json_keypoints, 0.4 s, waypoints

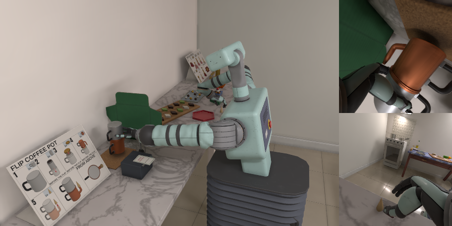R 325 -645 66, -2 -51 -86, -100 4 0, 35, tips 13 15 104, 17 62 105, 3 63 105. L 704 69 134, 75 63 18, -64 76 2, 70, tips 13 0 106, 18 -83 106, 4 -82 106. Base. Camera -120 1182 832, 38 -83 -40, -91 -40 -3
{"right": {"points": [326.7, -583.5, 169.3, 351.9, -646.2, 66.5, 297.4, -644.0, 66.3], "thumb": [12.7, 15.5, 104.4], "index": [17.3, 62.4, 105.5], "middle": [3.4, 62.9, 105.0]}, "left": {"points": [613.4, -6.6, 112.3, 675.0, 103.5, 134.3, 732.9, 34.9, 133.0], "thumb": [12.9, -0.4, 105.5], "index": [18.1, -83.5, 105.8], "middle": [3.8, -82.0, 106.2]}, "base": [0.0, 0.0, 0.000]}

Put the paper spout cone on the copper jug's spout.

{"right": {"points": [328.5, -604.5, 132.0, 353.8, -668.0, 29.6, 298.8, -665.9, 29.5], "thumb": [12.8, 17.0, 104.4], "index": [17.3, 61.0, 105.5], "middle": [3.4, 62.0, 105.1]}, "left": {"points": [613.2, -6.7, 113.5, 679.6, 97.8, 135.4, 727.8, 40.6, 134.3], "thumb": [13.3, -43.0, 99.6], "index": [17.1, -60.3, 108.1], "middle": [3.3, -66.0, 105.4]}, "base": [-0.1, 0.1, 0.000]}
